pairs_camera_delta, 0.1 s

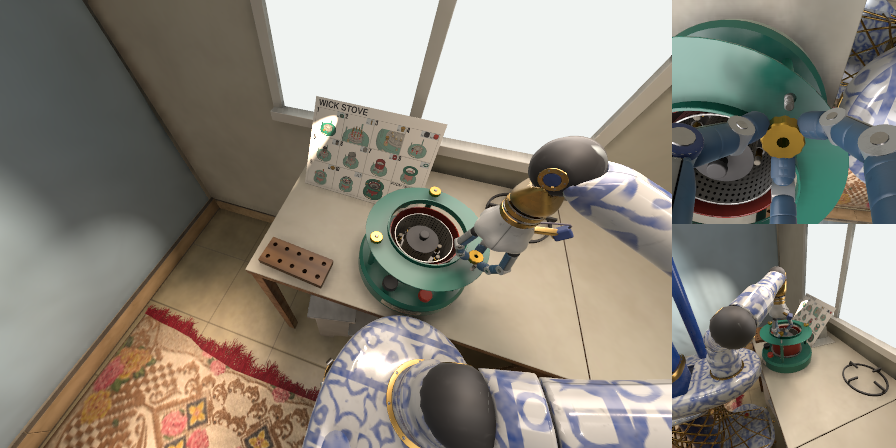R 293 68 528, 1 56 83, -64 64 -42, 23, tips 0 -20 146, 17 9 146, -17 9 146. Base. Camera 1514, -1 -56 -83

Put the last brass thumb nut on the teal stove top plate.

position x=+6 y=+3 z=-1 rotation rx=-0.2 ry=+0.4 rz=-0.2 grip=-15 thumb thumb_x=+0 thumb_y=+12 thumb_z=-5 index index_x=-15 index_y=-9 index_z=-8 middle middle_x=+15 middle_y=-9 middle_z=-8 | base forward=+0 left=+0 turn_left=+0.0
